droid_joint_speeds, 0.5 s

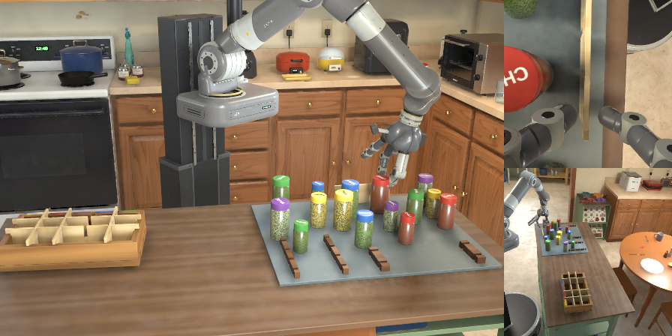R joints -10 49 15 88 -35 71 -134, 571 178 80, -23 -14 -96, -81 57 12, 20, tips 0 -22 176, 30 121 160, 0 20 178, -30 124 157. Torso joints 886. Base. Camera 1414 -1100 660, -69 63 -35, 67 74 0

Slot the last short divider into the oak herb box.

[0.00, 0.04, 0.00, -0.01, 0.00, -0.03, 0.02, 0.87, 0.000, 0.000, 0.000, 0.000, 0.000, 0.000, 0.000, 0.000, 0.000, 0.000, 0.000, 0.000, 0.000, 0.000, 0.000, 0.000]
